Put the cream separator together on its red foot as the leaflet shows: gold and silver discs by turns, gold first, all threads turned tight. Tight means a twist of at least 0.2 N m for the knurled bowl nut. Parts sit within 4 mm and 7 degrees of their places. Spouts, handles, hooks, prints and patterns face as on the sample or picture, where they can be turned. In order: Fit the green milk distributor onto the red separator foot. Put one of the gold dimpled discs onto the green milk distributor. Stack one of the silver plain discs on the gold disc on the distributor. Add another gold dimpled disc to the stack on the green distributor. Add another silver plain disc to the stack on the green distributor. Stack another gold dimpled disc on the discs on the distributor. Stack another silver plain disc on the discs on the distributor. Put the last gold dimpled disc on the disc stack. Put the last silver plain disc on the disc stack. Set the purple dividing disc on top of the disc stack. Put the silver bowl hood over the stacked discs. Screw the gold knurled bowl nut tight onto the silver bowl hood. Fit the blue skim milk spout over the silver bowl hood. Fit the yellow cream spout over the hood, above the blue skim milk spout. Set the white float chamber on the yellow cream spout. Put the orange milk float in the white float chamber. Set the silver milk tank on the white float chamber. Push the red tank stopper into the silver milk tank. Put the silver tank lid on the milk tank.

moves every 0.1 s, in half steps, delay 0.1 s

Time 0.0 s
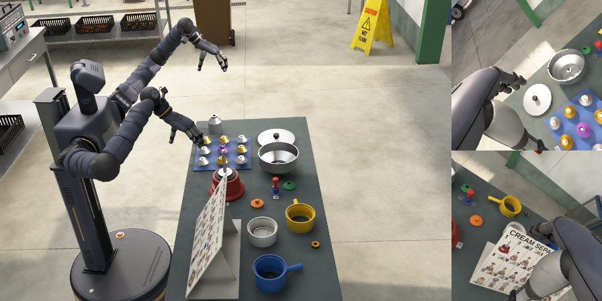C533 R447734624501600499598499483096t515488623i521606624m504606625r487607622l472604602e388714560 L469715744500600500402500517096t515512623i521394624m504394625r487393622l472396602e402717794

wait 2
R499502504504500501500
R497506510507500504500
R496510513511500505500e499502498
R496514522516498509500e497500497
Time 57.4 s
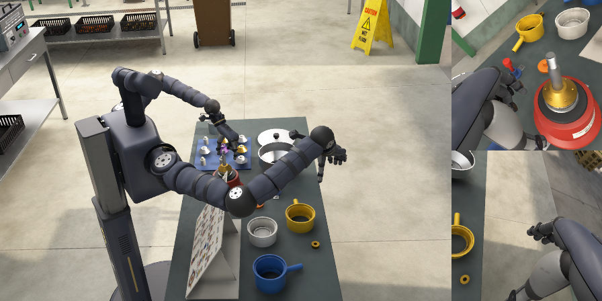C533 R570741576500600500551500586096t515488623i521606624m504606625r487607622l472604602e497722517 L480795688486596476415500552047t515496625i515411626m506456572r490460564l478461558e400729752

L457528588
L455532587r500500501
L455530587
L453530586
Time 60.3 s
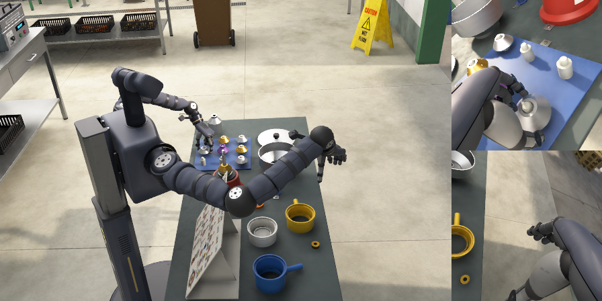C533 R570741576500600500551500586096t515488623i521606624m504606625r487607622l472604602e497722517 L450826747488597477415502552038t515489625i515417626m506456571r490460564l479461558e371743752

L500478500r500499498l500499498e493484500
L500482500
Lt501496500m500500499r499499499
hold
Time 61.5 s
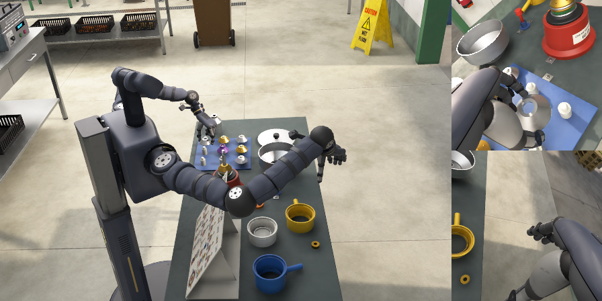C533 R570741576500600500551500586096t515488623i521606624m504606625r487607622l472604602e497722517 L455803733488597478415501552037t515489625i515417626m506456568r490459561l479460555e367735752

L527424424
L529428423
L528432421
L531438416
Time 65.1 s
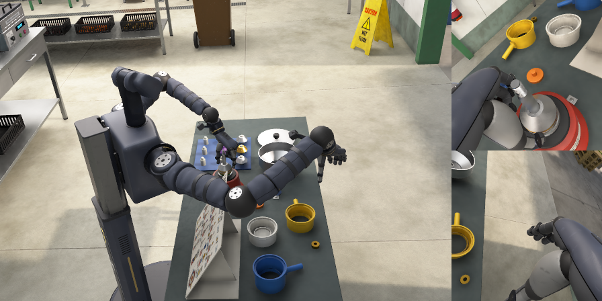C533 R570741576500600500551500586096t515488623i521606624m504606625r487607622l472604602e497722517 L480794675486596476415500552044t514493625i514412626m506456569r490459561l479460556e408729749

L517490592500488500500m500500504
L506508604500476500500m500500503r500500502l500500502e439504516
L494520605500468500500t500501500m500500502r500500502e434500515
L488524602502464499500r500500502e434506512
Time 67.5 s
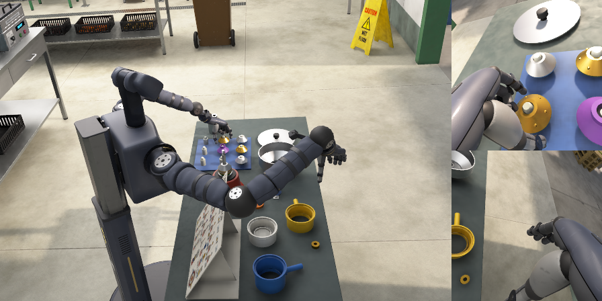C533 R570741576500600500551500586096t515488623i521606624m504606625r487607622l472604602e497722517 L473826770513597478412501453047t515496625i514411626m506457574r490460566l479461559e379740753

Lt500495500i500503500
Lt501497500i501502500m500500499r500500499l500500499
Lt500500499i501500500m500500501r500499500l500500501
Lt500498500i500502500l500500501
Lt500497500m500500501r500500501
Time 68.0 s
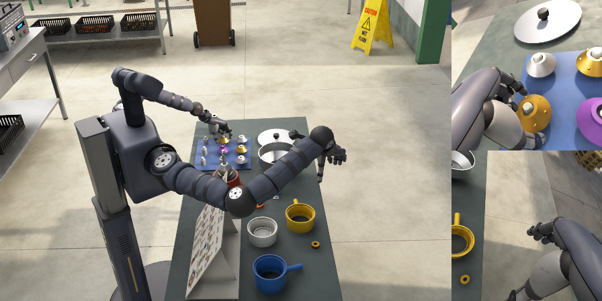C533 R570741576500600500551500586096t515488623i521606624m504606625r487607622l472604602e497722517 L473826770513597478412501452043t515493624i515413626m506457574r490460566l478461559e379740753

Lt500495500
Li500503500
hold
L500498500t500501500i500503500
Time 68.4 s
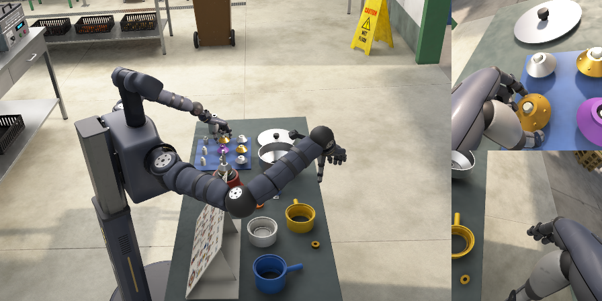C533 R570741576500600500551500586096t515488623i521606624m504606625r487607622l472604602e497722517 L474826770513597478412501452038t515489624i515416626m506457575r490460567l478461560e379739753

L500488500t500499500i500500499r500500499
L500480500t500496500i500502500m500500497r500500497l501500498
L500484500
L499494498500502500500t501495500i501504500m500500497r500500497l501500497
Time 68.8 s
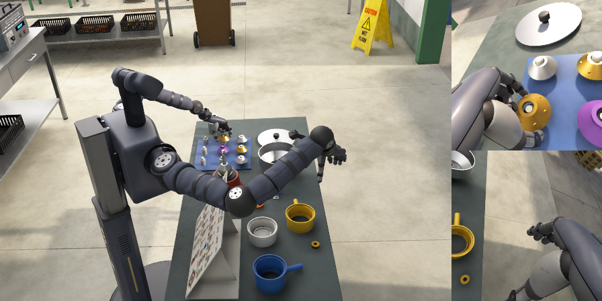C533 R570741576500600500551500586096t515488623i521606624m504606625r487607622l472604602e497722517 L474823770514597478412501452037t515488624i515416625m506456573r490460565l479461559e378739753

Lm500500497r500500497
L500500500500500500500m500500497l500500498
Lt500496500r500499498l500499498
Li500503500
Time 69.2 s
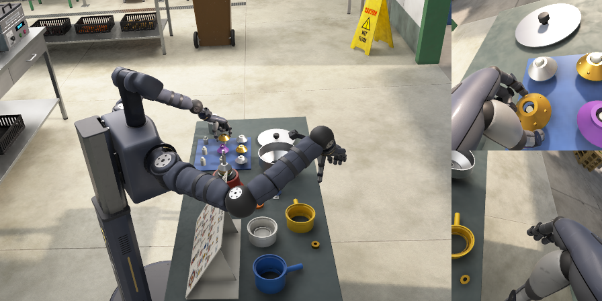C533 R570741576500600500551500586096t515488623i521606624m504606625r487607622l472604602e497722517 L474823770513597478412501452037t515488625i516417625m506456569r490460562l479461556e377738753

L499496498m500500499
L500474493e490482500
L501448482500504500500e483474501
L503432455500514500500e474474499
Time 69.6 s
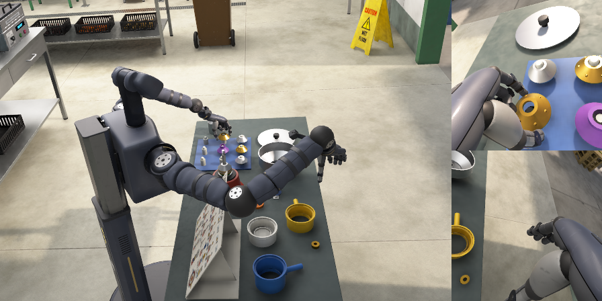C533 R570741576500600500551500586096t515488623i521606624m504606625r487607622l472604602e497722517 L474819769514597478412501453036t515488625i515416625m506456568r490459561l479460555e377737753

L503430428500524500500e474478499
L506428415500530500500
L506430412500532500500
L505430411500532500500
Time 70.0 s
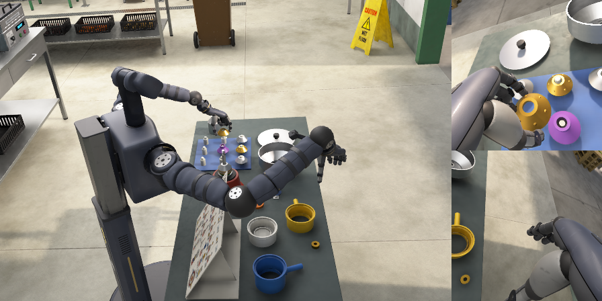C533 R570741576500600500551500586096t515488623i521606624m504606625r487607622l472604602e497722517 L474804753510597476405502469036t515488625i515416625m506456568r490459561l479460555e372732753

L505430411498532501500
L505432411498532501500
L505434408498532501500
L506438405498532501500e521478501
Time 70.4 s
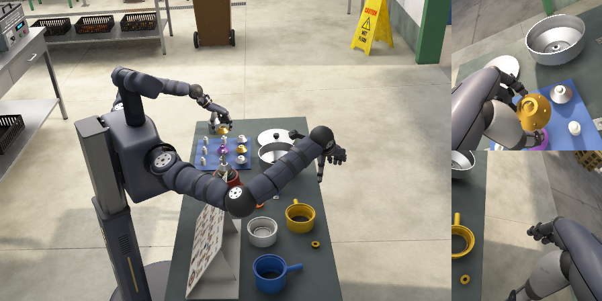C533 R570741576500600500551500586096t515488623i521606624m504606625r487607622l472604602e497722517 L475790734503597475400501492036t515488625i515416625m506456568r490459561l479460555e371729753

L506444402500532500500e531476501
L507452400499532498500e534482502
L506462395497532500500e541482501
L506468392498532501500
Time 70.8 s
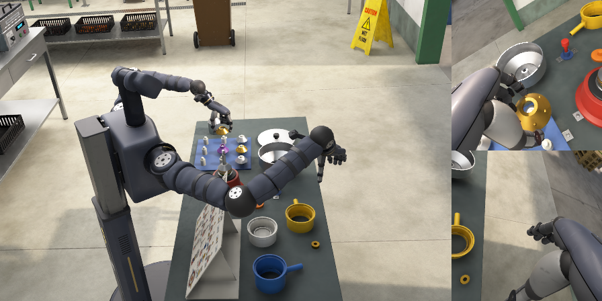C533 R570741576500600500551500586096t515488623i521606624m504606625r487607622l472604602e497722517 L476778713498597475401502516036t515488625i515416625m506456568r490459561l479460555e376725753

L506476390500530500500
L508478388500530500500
L506480390498530501500e573480490
L505486391498530501500e576478485
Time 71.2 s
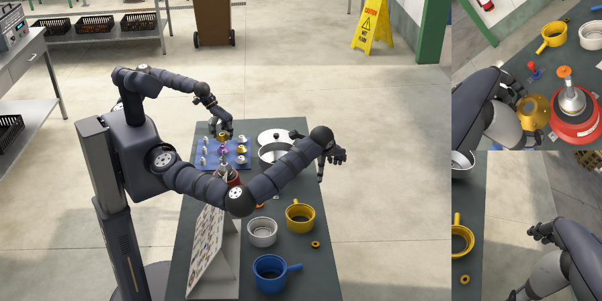C533 R570741576500600500551500586096t515488623i521606624m504606625r487607622l472604602e497722517 L477773689491597476408501538036t515488625i515416625m506456568r490459561l479460555e389721753

L507496400499528498500
L504520429499518498500
L502542466
L498534491
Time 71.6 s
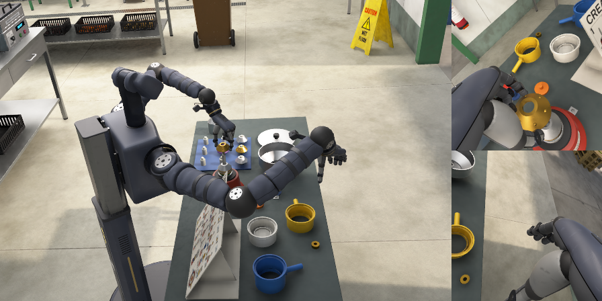C533 R570741576500600500551500586096t515488623i521606624m504606625r487607622l472604602e497722517 L478776671487597478415501553036t515488625i515416625m506456568r490459561l479460555e406720749

L497514500
hold
hold
L502510503498500504500
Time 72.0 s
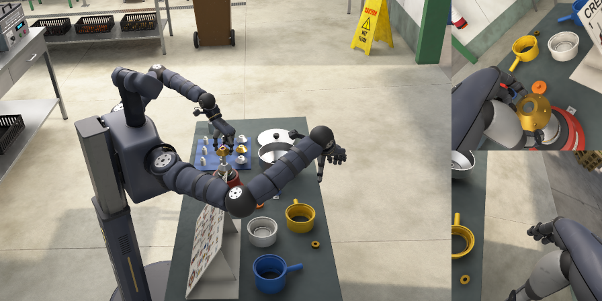C533 R570741576500600500551500586096t515488623i521606624m504606625r487607622l472604602e497722517 L478778670488597477415502553036t515488625i515416625m506456568r490459561l479460555e406721749

L502524506496500508500
L501540504498500507500t501496500
L501552502
L500558500e509522498
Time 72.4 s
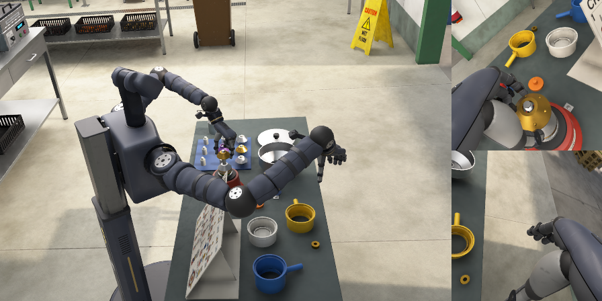C533 R570741576500600500551500586096t515488623i521606624m504606625r487607622l472604602e497722517 L478784671484596476415499553036t515488625i515416625m506456568r490459561l479460555e407724749

L499558498e509522498
L500548500e507516500
L500536500
L500520500
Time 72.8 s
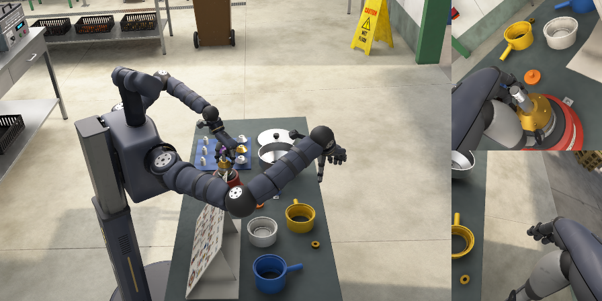C533 R570741576500600500551500586096t515488623i521606624m504606625r487607622l472604602e497722517 L478795671484596476415499553036t516488625i515416625m506456568r490459561l479460555e409728749

hold
hold
hold
hold
hold
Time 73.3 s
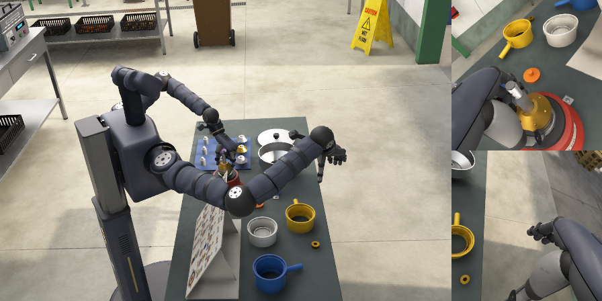C533 R570741576500600500551500586096t515488623i521606624m504606625r487607622l472604602e497721517 L478797671484596476415499553036t516488625i515416625m506456568r490459561l479460555e410729749

L498500501500498500500t500498500i500502500
Lt500501500i500501500
Lt500502500i500498500
L502496503t500503500i500497500
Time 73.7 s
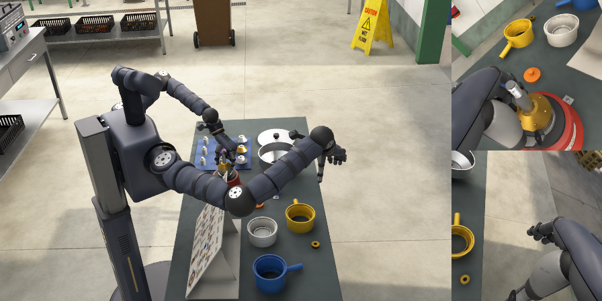C533 R570741576500600500551500586096t515488623i521606624m504606625r487607622l472604602e497721517 L478797671484596476414499552038t515489625i515416625m506456568r490459561l479460555e409729749

L512478519500502500500t500504500i500496500
L524464542t500506500i500496500m500500502r500500501l500500501
L534480567m500500504r500500502l500501502
L537508588m500500504r500501503l500501503
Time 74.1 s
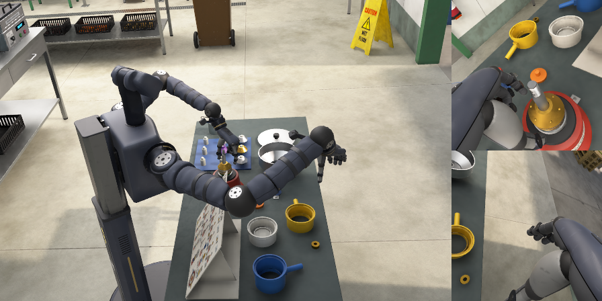C533 R570741576500600500551500586096t515488623i521606624m504606625r487607622l472604602e497721517 L482792677484596476415499553045t515494625i515412625m506457569r490459561l479460556e408728749

L535534596499500498500m500500504r500501503
L530546595500500497500r500500502l500500502
L526554593502500496500r500500502
L526556591
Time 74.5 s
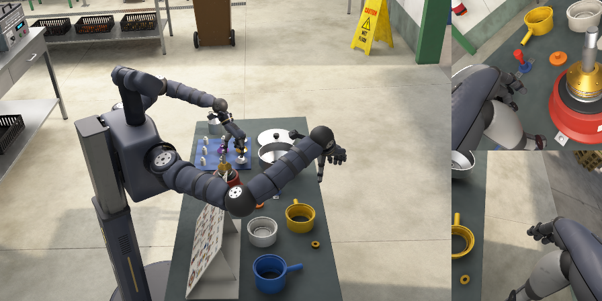C533 R570741576500600500551500586096t515488623i521606624m504606625r487607622l472604602e497721517 L489800697485596476415500553047t516496625i515411625m506457574r490460565l478461559e405735750

L525558589503500498500l501500501e506532495
L524562585503500498500e514532492
L520568573502500496500e514538489
L517572555
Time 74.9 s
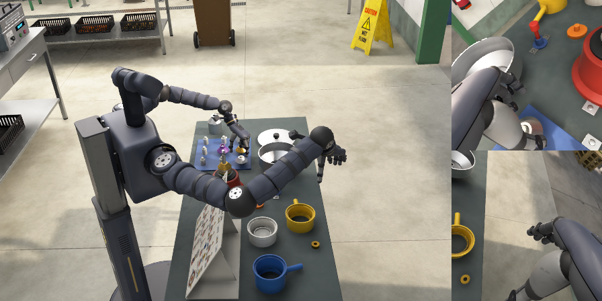C533 R570741576500600500551500586096t515488623i521606624m504606625r487607622l472604602e497722517 L494813716487596477415501552047t515496625i515411625m506457574r490460566l479461559e406743749

L507566530
L503554510
L500532500
hold
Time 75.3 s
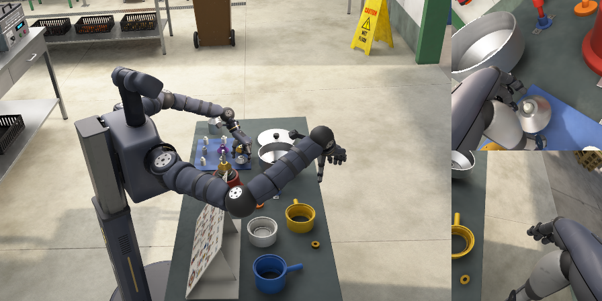C533 R570741576500600500551500586096t515488623i521606624m504606625r487607622l472604602e497722517 L496826722487596477415501553047t515496625i515411625m506457574r490460566l479461560e409751746

hold
hold
L501500502500498500500t500497500i500504500
Li500505500
Lt500497500
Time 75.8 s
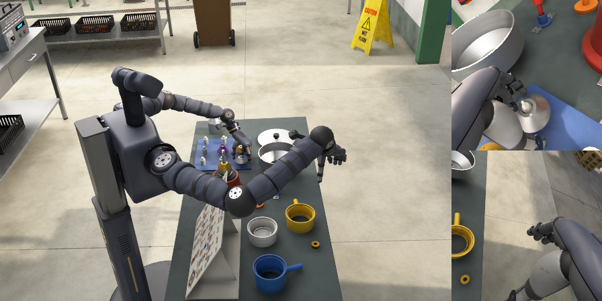C533 R570741576500600500551500586096t515488623i521606624m504606625r487607622l472604602e497722517 L496826722488596477414502552045t516494625i515413625m506457574r490460566l479461560e409752746

Lt500497500i500505500
Lt500497500
L498498501t500497500
Lt500497500
